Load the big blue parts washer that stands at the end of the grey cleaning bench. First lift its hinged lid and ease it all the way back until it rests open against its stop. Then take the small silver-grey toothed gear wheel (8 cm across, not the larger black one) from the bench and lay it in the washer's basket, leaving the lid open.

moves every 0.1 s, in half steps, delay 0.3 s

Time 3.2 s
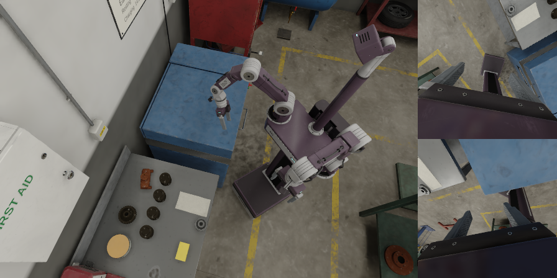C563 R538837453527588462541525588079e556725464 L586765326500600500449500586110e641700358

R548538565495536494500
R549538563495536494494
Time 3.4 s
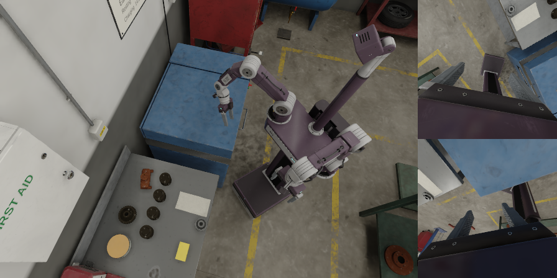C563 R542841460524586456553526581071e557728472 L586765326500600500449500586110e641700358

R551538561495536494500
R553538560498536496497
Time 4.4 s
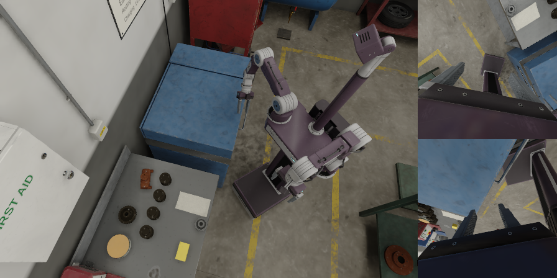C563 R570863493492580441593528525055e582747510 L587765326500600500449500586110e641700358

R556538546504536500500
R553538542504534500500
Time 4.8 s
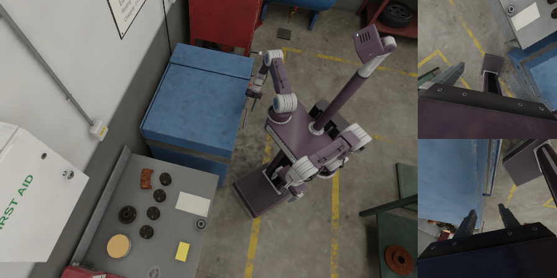C563 R582871504475580445596529498055e599756518 L587765326500600500449500586110e641700358

R524518517502516498500
R513510511502510498500
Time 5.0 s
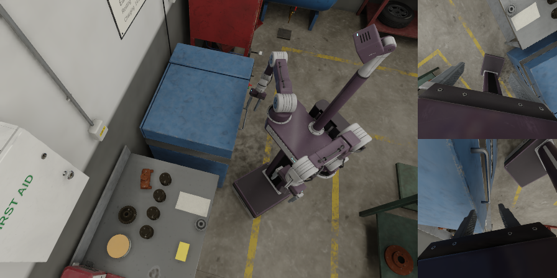C563 R587875508468580450595529486055e607760519 L587765326500600500449500586110e641700358

R504504504
hold
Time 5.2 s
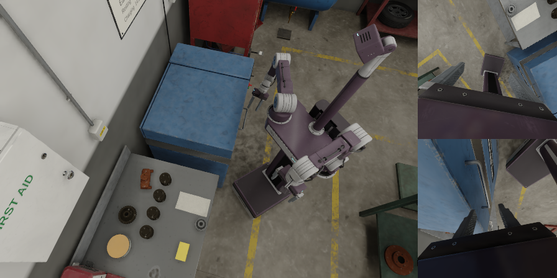C563 R591878511464581453593529479055e613763520 L587764326500600500449500586110e641700358

hold
hold
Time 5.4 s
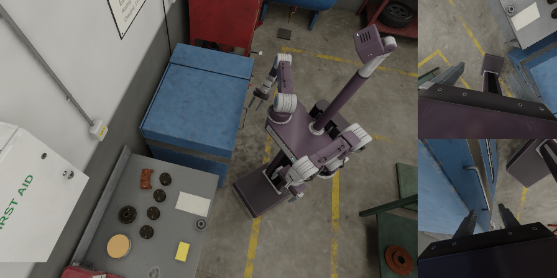C563 R592879512463581454593529476055e615764520 L587764326500600500449500586110e641700358

hold
hold
R500496496
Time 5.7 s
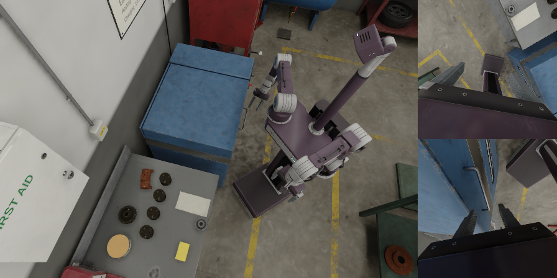C563 R592879512463581455593529476055e615764520 L587765326500600500449500586110e641700358

hold
R500498496
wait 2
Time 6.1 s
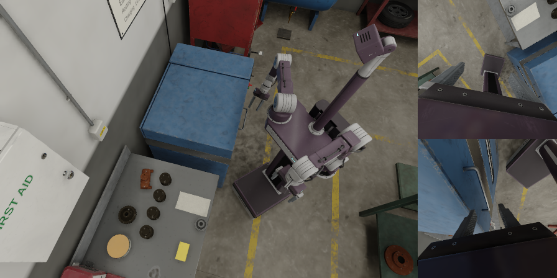C563 R592879512463581455593528476055e615764520 L587764326500600500449500586110e641700358

R495510491500500500469
R488522483498500500500
R479536474494498503500
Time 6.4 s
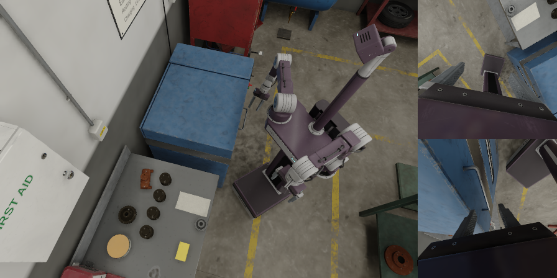C563 R592879512464581455593528476055e615764519 L587765326500600500449500586110e641700358

R472548465491496507500
R469558455487494514500
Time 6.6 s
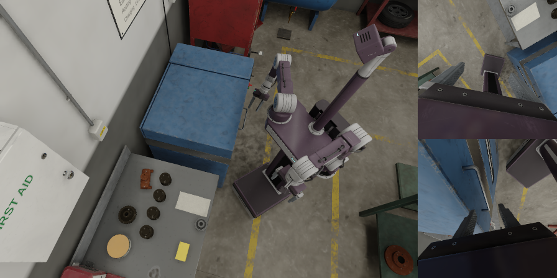C563 R591880511464581455593528476055e615765520 L587764326500600500449500586110e641700358

R468560447486494520500
R472552449491494525500
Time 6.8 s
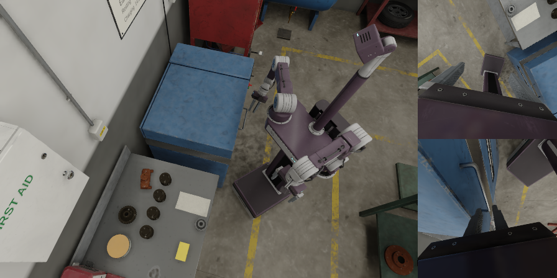C563 R589885508463579451593529476024e613769520 L587764326500600500449500586110e641700358

R479538456495496529500
R486526467497496527500
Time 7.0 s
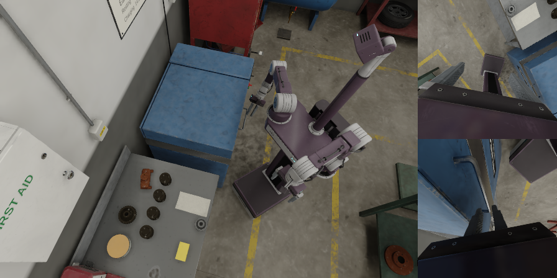C563 R585891503460574446592533477024e612778519 L587764326500600500449500586110e641700358

R489518477499498522500
R490512481502498518500
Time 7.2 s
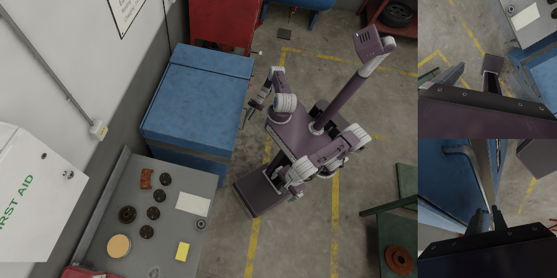C563 R582897498454568443588541478024e612788518 L587764326500600500449500586110e641700358

R490510483502498518500
R490510483502498516500
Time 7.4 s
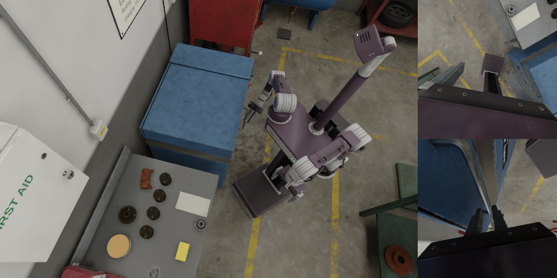C563 R581899495449562441584549478024e614795515 L587765326500600500449500586110e641700358

R490510485502498516500
R490508485502498516500
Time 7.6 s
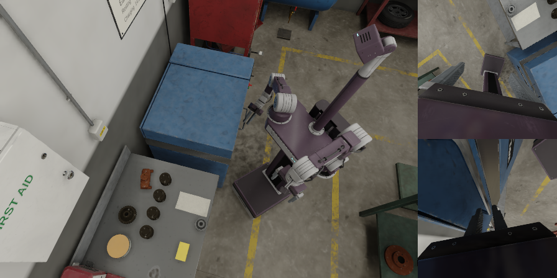C563 R580901493445559441581555479024e615799513 L587764326500600500449500586110e641700358

R488510485502498516500
R486510483504500516500
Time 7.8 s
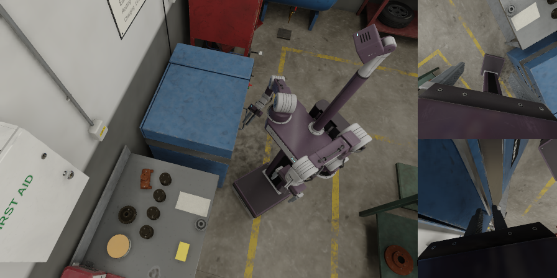C563 R579902492442556441578560480024e616803512 L587765326500600500449500586110e641700358

R484510484504500516500
R482510482504500514500
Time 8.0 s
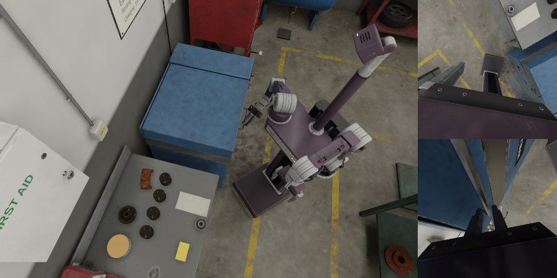C563 R578903490439553441574565481024e617806510 L587765326500600500449500586110e641700358

R482512482503500510500
R488506487
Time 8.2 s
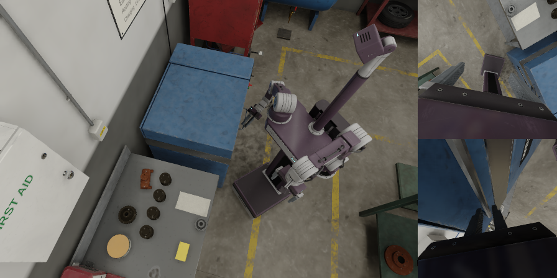C563 R576904489436550441570569482024e617810507 L587765326500600500449500586110e641700358

hold
hold
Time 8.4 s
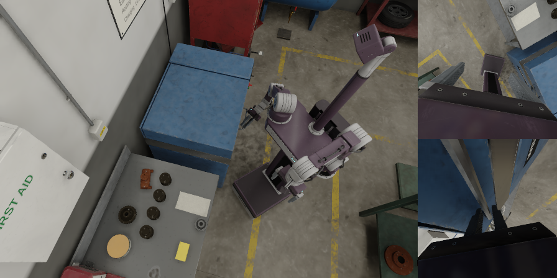C563 R574905488434548442567572483024e617813505 L587765326500600500449500586110e641700358

R500500500
R500500500500500500476
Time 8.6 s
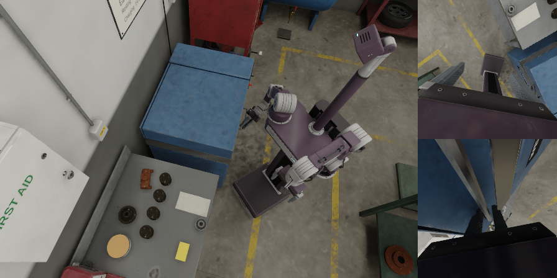C563 R573906486433547442566573483024e616815504 L587765326500600500449500586110e641700358

hold
hold
